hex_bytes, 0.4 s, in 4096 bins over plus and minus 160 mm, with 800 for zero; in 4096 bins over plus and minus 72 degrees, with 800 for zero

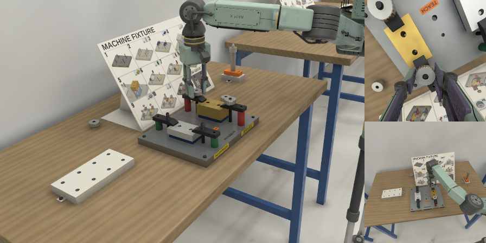R 18 475 1153, 0 100 -1, -92 0 -38, 34. Base. Camera 581, -3 45 89, 100 6 0

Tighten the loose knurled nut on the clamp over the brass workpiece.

8037FF8028057F6D46BEF800800800
